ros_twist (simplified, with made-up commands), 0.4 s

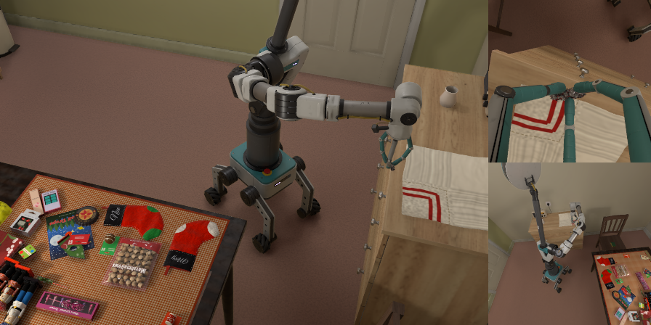R 705 -52 952, 0 0 -100, -41 91 0, 15, tips 0 -13 198, 11 7 198, -13 7 198. Base. Camera 1314 -1210 2228, -53 44 -72, 64 76 -1

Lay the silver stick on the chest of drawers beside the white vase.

twist: {linear: {x: 0.000, y: 0.001, z: 0.000}, angular: {x: 0.00, y: 0.00, z: 0.00}}
gripper: {position: 0.000}
thumb: {thumb_x: 0.000, thumb_y: 0.000, thumb_z: 0.000}
index: {index_x: 0.000, index_y: 0.000, index_z: 0.000}
middle: {middle_x: 0.000, middle_y: 0.000, middle_z: 0.000}
cmd_vel: {linear: {x: -0.017, y: 0.244}, angular: {z: 0.617}}
